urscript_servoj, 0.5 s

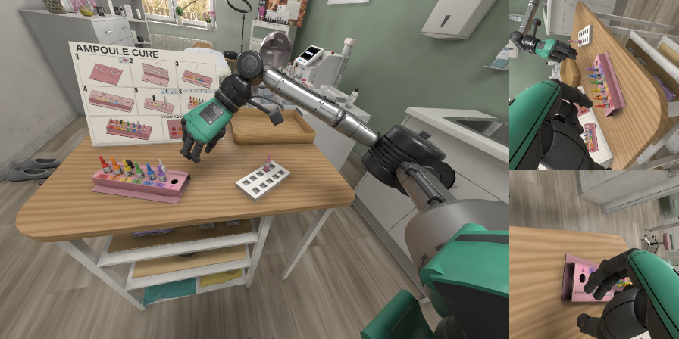R joints 94 52 -67 97 111 -76 -80, 554 -134 929, 40 10 -91, -41 91 -8, 25, tips 15 27 125, 24 67 125, 6 66 126, -10 41 66, -22 39 59. L joints 126 80 -96 95 136 -73 -108, 540 314 1008, 60 -20 -78, 32 95 0, 61, tips 15 5 124, 15 -99 126, 6 -44 74, -10 -40 66, -21 -39 60. Torso joints 152. Base. Head -30 28. Camera 188 -46 1198, 63 -44 -65, -48 -87 12
servoj([1.6448, 0.9091, -1.1657, 1.6901, 1.9289, -1.3241, -1.4005]) # right
rq_move(189) # right
set_thumb([0.015, 0.027, 0.125]) # right
set_index([0.024, 0.067, 0.125]) # right
set_middle([0.006, 0.066, 0.126]) # right
set_ring([-0.010, 0.041, 0.066]) # right
set_little([-0.022, 0.039, 0.059]) # right
servoj([2.1946, 1.4017, -1.6788, 1.6616, 2.3798, -1.2700, -1.8838]) # left
rq_move(93) # left
set_thumb([0.015, 0.005, 0.124]) # left
set_index([0.015, -0.099, 0.126]) # left
set_middle([0.006, -0.044, 0.074]) # left
set_ring([-0.010, -0.040, 0.066]) # left
set_little([-0.021, -0.039, 0.060]) # left
set_torso([0.152])
set_base([0.000, 0.000, 0.0000])
set_head([-0.5196, 0.4900])

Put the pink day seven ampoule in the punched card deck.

servoj([1.5816, 1.2551, -1.1127, 1.8188, 1.9664, -1.2788, -1.4158]) # right
rq_move(190) # right
set_little([-0.021, 0.039, 0.059]) # right
servoj([2.1957, 1.4020, -1.6782, 1.6621, 2.3787, -1.2706, -1.8822]) # left
rq_move(92) # left
set_thumb([0.015, 0.006, 0.124]) # left
set_index([0.015, -0.099, 0.125]) # left
set_base([0.000, 0.000, 0.0001])
